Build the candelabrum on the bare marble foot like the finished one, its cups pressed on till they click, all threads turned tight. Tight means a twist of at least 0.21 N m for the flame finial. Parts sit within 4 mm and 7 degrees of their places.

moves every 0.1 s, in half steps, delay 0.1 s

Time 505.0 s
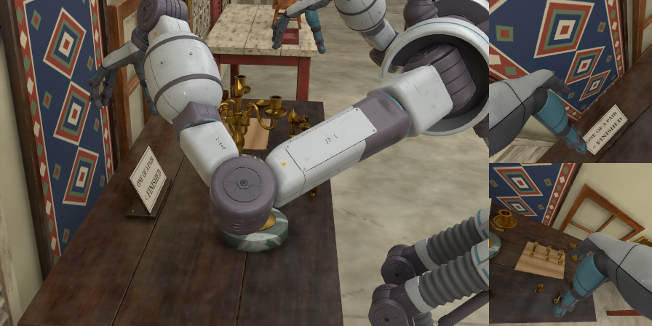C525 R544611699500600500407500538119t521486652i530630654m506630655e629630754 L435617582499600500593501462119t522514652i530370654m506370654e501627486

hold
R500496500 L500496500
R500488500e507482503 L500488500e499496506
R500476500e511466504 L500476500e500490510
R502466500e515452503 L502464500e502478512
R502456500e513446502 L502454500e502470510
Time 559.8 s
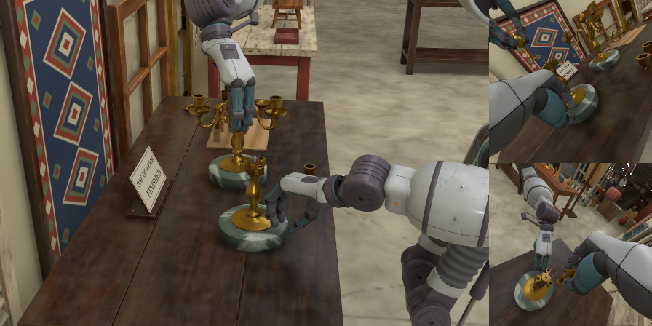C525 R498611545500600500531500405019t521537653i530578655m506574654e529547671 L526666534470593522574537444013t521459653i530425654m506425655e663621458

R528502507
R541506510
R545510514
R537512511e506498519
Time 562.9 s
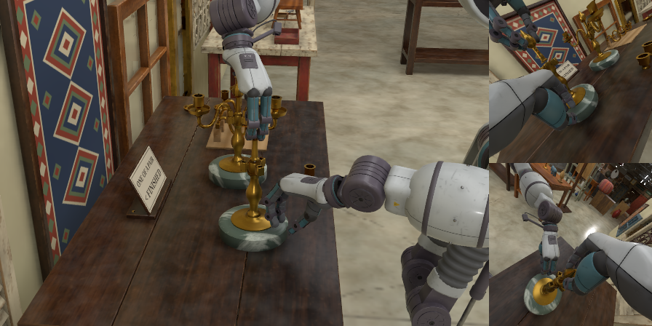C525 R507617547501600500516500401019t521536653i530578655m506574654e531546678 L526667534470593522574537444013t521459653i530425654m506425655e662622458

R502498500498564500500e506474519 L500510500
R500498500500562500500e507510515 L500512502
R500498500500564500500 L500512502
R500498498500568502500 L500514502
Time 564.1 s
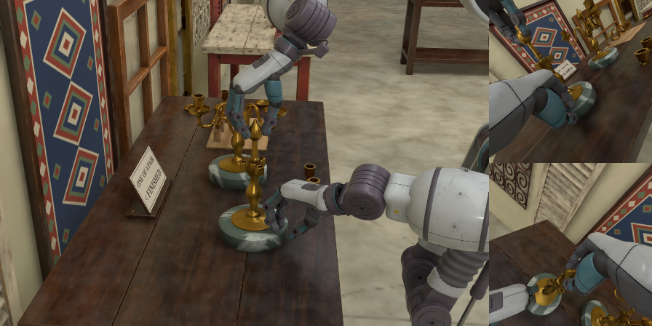C525 R507618548501600499400501494020t519536653i530578655m506575654e529554665 L526671535468592523573539444014t521459653i530425654m506424654e663622458

Rt505515496 L500520500m499501502
hold
hold
R498500498500500500500 Li501500500
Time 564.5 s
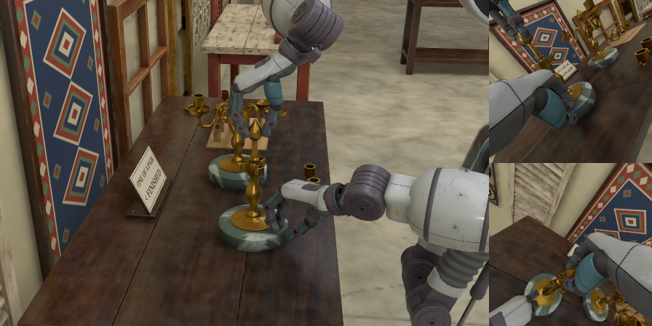C525 R507618547500600499401500511020t519536653i530578655m506575654e528557659 L526671535468592523573539444014t521459653i529425655m506424654e663622458

hold
hold
Lm500501502
R498500498500500500500
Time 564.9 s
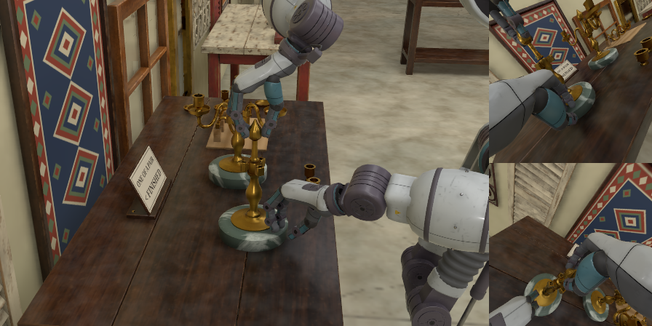C525 R507618547500600499401500511020t520536653i530578655m506575654e528557660 L526671535468592523573539444014t521459653i530425655m506425654e663622458

hold
Rt505515496
hold
Rt504512497i499490497m500497499
R497498496502498500500t501505499i500496499m500499500
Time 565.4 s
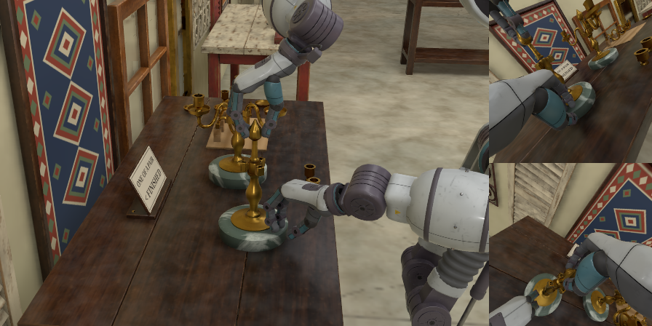C525 R507618548499600499401500511020t520536653i530578655m506575654e528557660 L526671535468592523573539444014t521459653i530425655m506425654e663622458

R499496494504492499500t499500500i500501500m500501500
R499496496502456500500t499499500
R500498498502414498500i500501500m500501500e514462581 Li500500499
R496500503500392498500t500499500m500500499 Lm500501502
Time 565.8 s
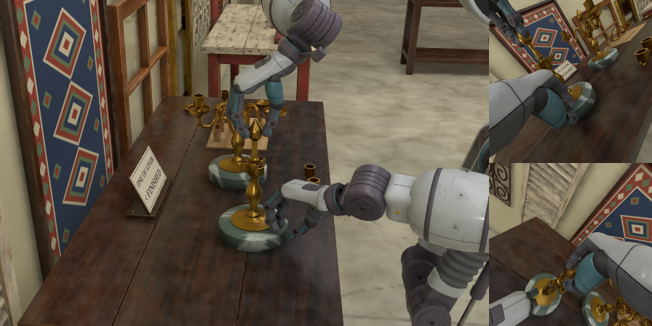C525 R508617547500600501401500483023t520534653i530579655m506577655e528554666 L526671535468592523573540444014t521459653i530425655m506424654e663622458

R496500503498390498500t500497500i500503500m500502500e523454595
R496502503498398498500m500502499 Li500500501
R496500501498410498500
R496502501497418496500t501501500m500503500e506438529 Lm501500503
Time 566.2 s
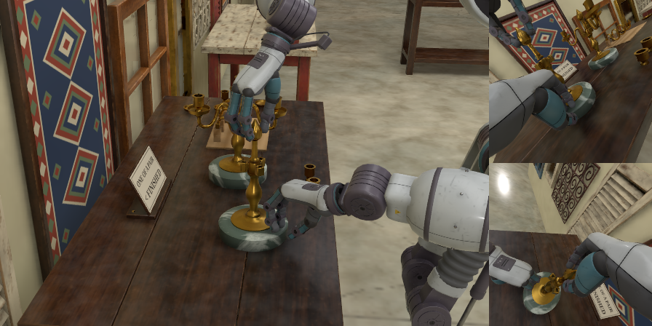C525 R508617547499600502435501424028t520532653i530582655m506579654e532545680 L526671535468592523573539444014t521459653i530425655m506425654e663622458

R494502503497426496500
R494498503498434498500
R496502501497438496500t501501500m500501500 Lm500500502
R494500501499438496500
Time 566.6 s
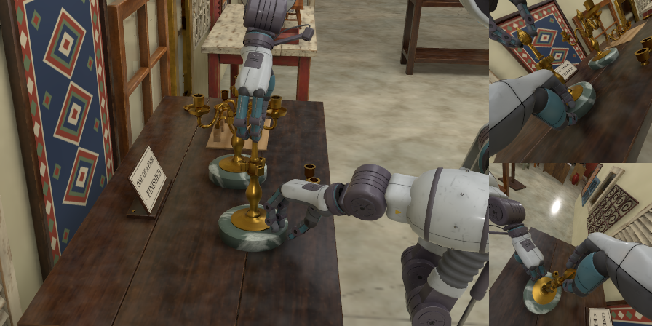C525 R508617548499600501477500403028t520533653i530582655m506582654e532536681 L526670535468592523573539444014t521459653i530425655m506425655e663622458

R494500499500436498500e498552488
R498500498500432498500e499580482
R498504500500428498500
R496502501500422498500
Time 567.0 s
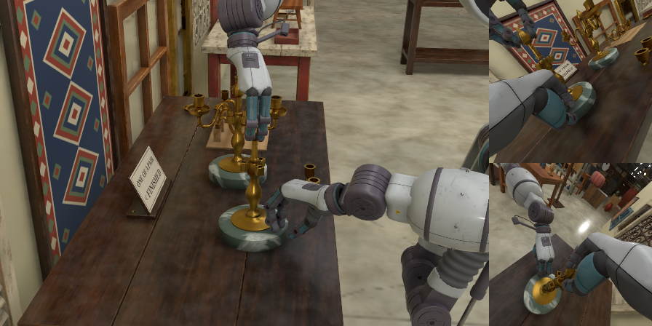C525 R507617548499600500523500403028t521534653i530583655m506582654e531548678 L526670535468592523573539444014t521459653i530425655m506425655e663622458

R496502499502412498500 Lm499500501
R498502498502400498500e478524407
R496500499502390498500
R496500499504384497500e474494377
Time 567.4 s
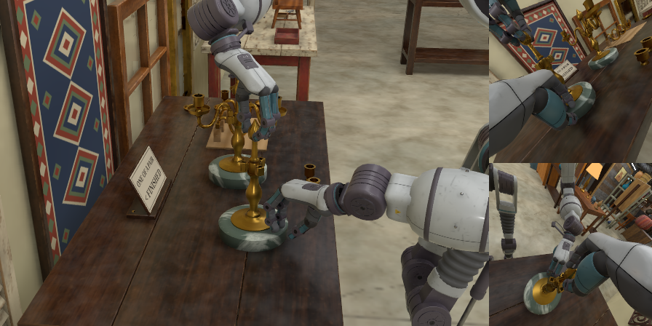C525 R507617548499600498578500437028t521534653i530583655m506582654e528554662 L526670535468592523573539444013t521459653i530425655m506425654e663622458

R498504498504380499500
R496500499504390499500e483478383
R496500499504430499500 Li499499499
Lm500500502
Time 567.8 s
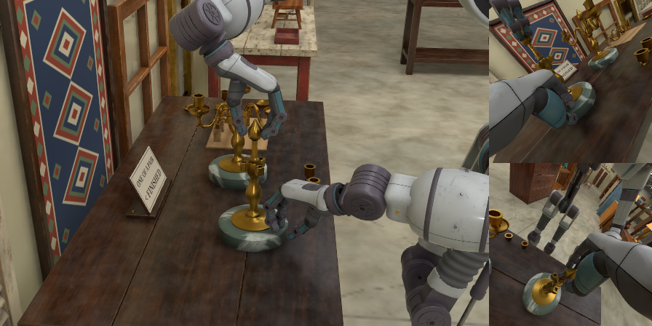C525 R507617548500600498600499499028t521534653i530583655m506582654e525553645 L526670535468592523573539444014t521459653i530425655m505425654e663622458

R496504503504494501500
hold
R498500498t500501500i500498500 Li501500501
R500502498502502500500t500504500i500495500m500497500
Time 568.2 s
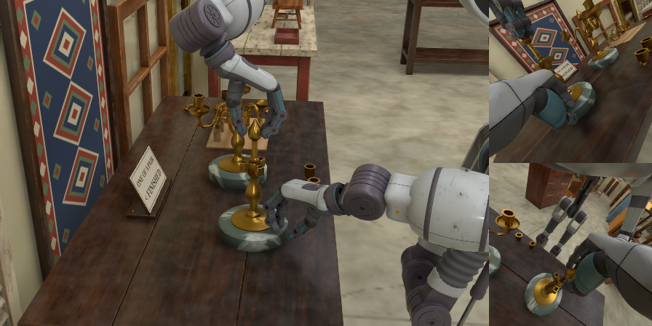C525 R507617548500600500600500505028t521534653i530583655m506582654e524551641 L526670535468592523573539444014t521459653i529424654m506425654e663622458

Rt500505500i500494500m500495500
R498502500500504500500t500505500i500493500 Li500501500
Rt501500500i500499499m500495500
R496502499500530500500t501504499i500496499m500499500 Lm501500502
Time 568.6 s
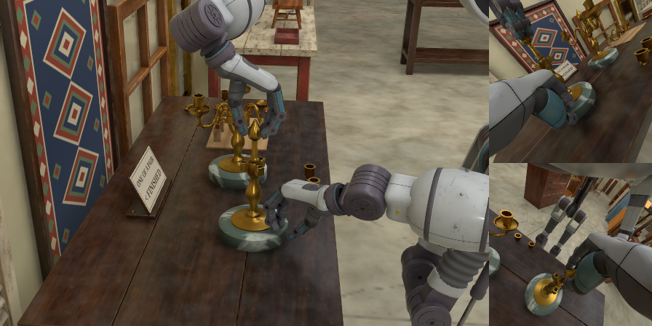C525 R507617548500600500600500503022t521536654i530578656m506579655e524551641 L526671535468592523573539444014t521459653i530425655m506425654e663622458

R498504498500574500500t501511497i500492497m500498498e507512570
R496504501500608500500t501517496i499489497m500497498
R496502501498618500500t501516495i499488496e520508624 Lm500500502
R498502498496616501500m501496499
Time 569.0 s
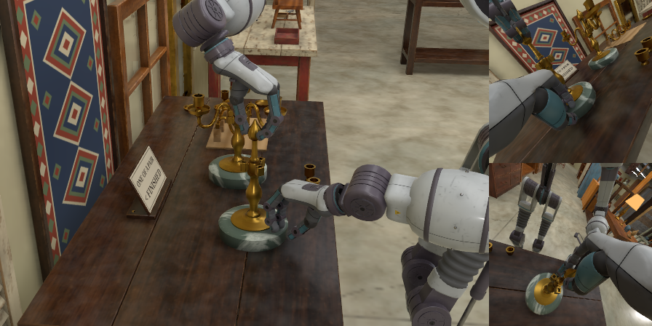C525 R507617548500600502589501454020t521537653i530578655m505578654e526553652 L526671535468592523573539444014t521459653i530425655m506424654e663622458

R498502498496612501500t502515496e524484614
R495502497496602501500
R496502499496588501500 Lm499500502
R496502499496576501500e514454552
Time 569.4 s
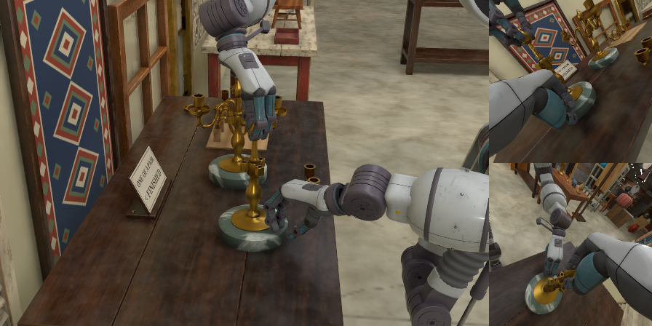C525 R508617548500600501535501406020t521537653i530578655m506577654e530550673 L526671535468592523573539444014t521459653i530425655m506424654e663622458

R496502499498572500500
R496502499498568500500e507454525
R496504499498564502500e506480521 Lm500500502
R496504499500562502500
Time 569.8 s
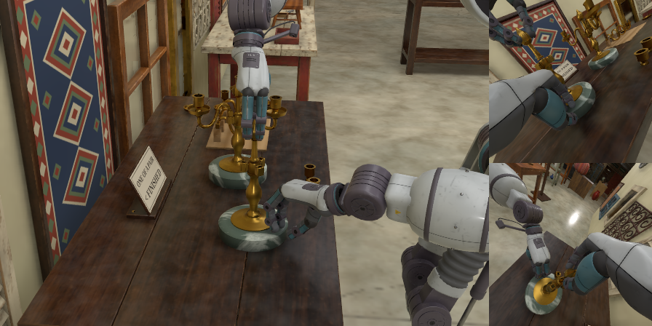C525 R508617548501600500487500401020t521537653i530578655m506577654e532541681 L526670535468592523573539444014t521459653i530425655m505424654e663622458

R496502499500564500500
R496502499500570500500
R496502499500574502500
R495502497500578502500
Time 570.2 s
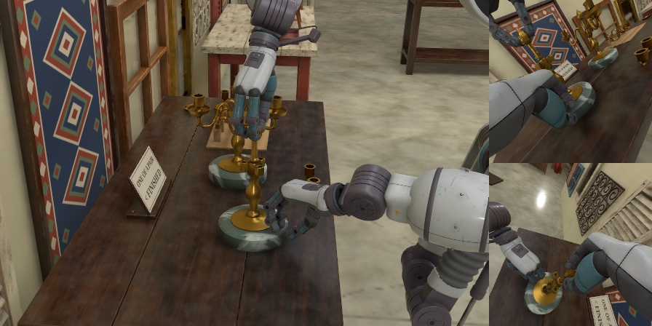C525 R508617547501600500445501417020t521537653i530578655m506578654e532542682 L526670535468592523573539444014t521459653i530425655m506424654e663622458

R495502497500588502500e487540456
R495502497500600502500
R497500496500610502500e476538407
R497500496502614502500
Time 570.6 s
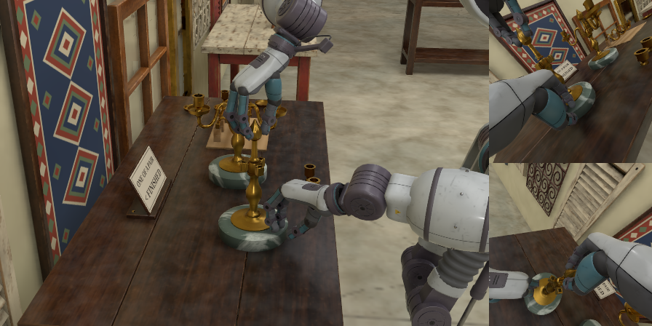C525 R508617547501600499403501474020t521537653i530578655m506577654e529553670 L526670535468592523573539444014t521459653i530425655m506424654e663622458

R497500496502582502500e483526412 Lm501501502
R500500498504538501500
hold
R498500500502500500500 Lm500501502
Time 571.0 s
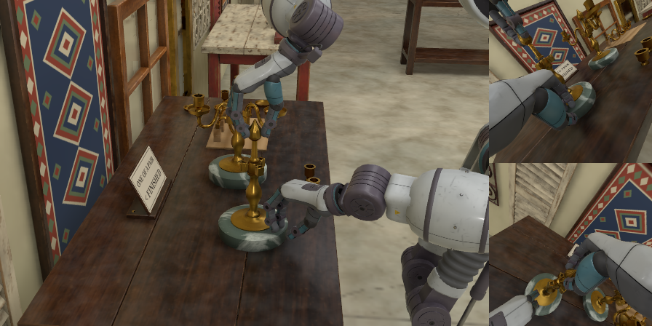C525 R508617547500600500401500511020t520537653i530578655m506578654e527557659 L526670535468592523573539444014t521459653i530425655m506425655e663622458

hold
Rt502509498i499493499m500497499
R498500498500498500500t500502500i500499500m500499500
R498500498500480500500t500499500i500501500m500501500 Lm499501502
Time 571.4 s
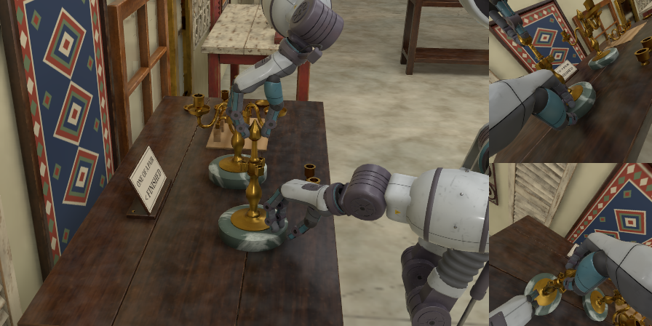C525 R508617547500600500401500511021t521537653i530578655m506578654e527556659 L526670535468592523573539444014t521459653i530425655m506425655e663622458

R498502500502438498500
R498502502502404498500t500499500i500501500m500501500e518460594
R497502505500390498500i500501500m500501500 Lm500500501
R496502503498390498500t500498500i500503500m500503500e523454589
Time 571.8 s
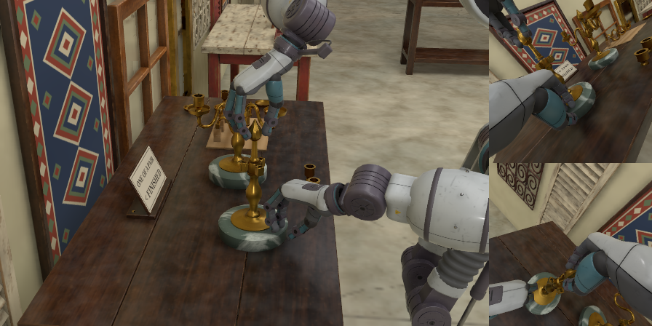C525 R508617547500600502406500467024t521535654i530580655m506579655e529552668 L526670535468592523573540444014t521459653i530425655m506425655e663622458

R496506503497400496500t500498499i500503499 Lm500500501
R496502501497410496500i500502499e511450545
R498502500497418496500e504434520
R496500501497426496500t500501500
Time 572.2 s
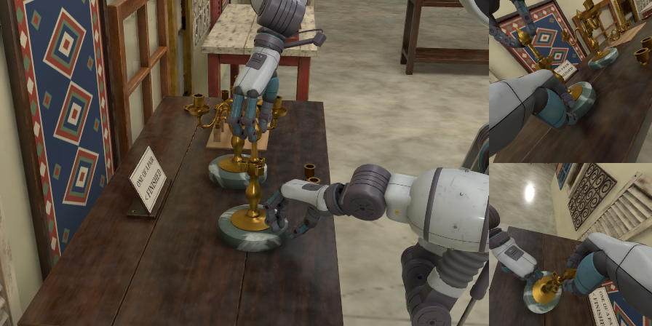C525 R508618548499600502452501412029t521533653i530583654m506582655e532539681 L526671535468592523573539444014t521459653i530425655m506424654e663622458

R494500499497434496500
R496504499497440496500
R496502499498438498500
R496500499498434498500e500576490 Li500500499
